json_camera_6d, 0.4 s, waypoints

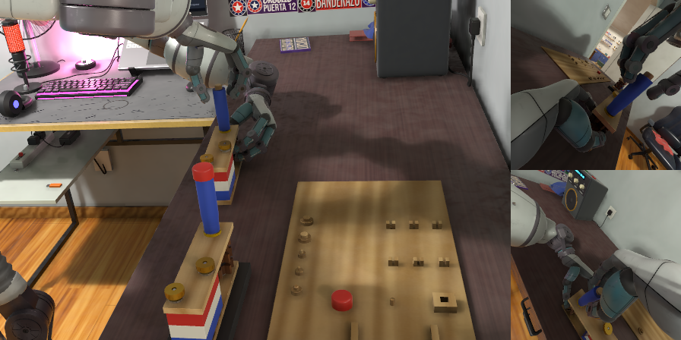R -79 -170 1332, 9 89 44, 93 -23 28, 41, tips 22 27 153, 34 88 155, 9 88 154. L -56 -54 1399, -64 69 -35, -68 -29 67, 37, tips 22 -28 153, 30 -85 154, 6 -87 155. Base. Camera 634, -10 -88 -46
{"right": {"position": [-0.079, -0.170, 1.332], "rotation": [-0.350, -0.391, 0.851, 0.933, -0.230, 0.278], "gripper": 0.041, "thumb": [0.022, 0.027, 0.153], "index": [0.034, 0.088, 0.155], "middle": [0.009, 0.088, 0.154]}, "left": {"position": [-0.056, -0.054, 1.399], "rotation": [-0.359, -0.669, -0.651, -0.682, -0.288, 0.672], "gripper": 0.037, "thumb": [0.022, -0.028, 0.153], "index": [0.030, -0.085, 0.154], "middle": [0.006, -0.087, 0.155]}, "base": [0.000, 0.000, 0.000]}

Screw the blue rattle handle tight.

{"right": {"position": [-0.079, -0.170, 1.329], "rotation": [-0.563, -0.337, 0.755, 0.823, -0.321, 0.470], "gripper": 0.041, "thumb": [0.022, 0.027, 0.153], "index": [0.034, 0.089, 0.155], "middle": [0.009, 0.088, 0.154]}, "left": {"position": [-0.057, -0.053, 1.399], "rotation": [-0.363, -0.671, -0.647, -0.679, -0.285, 0.676], "gripper": 0.023, "thumb": [0.023, -0.044, 0.150], "index": [0.030, -0.076, 0.152], "middle": [0.006, -0.080, 0.152]}, "base": [0.000, 0.000, 0.000]}
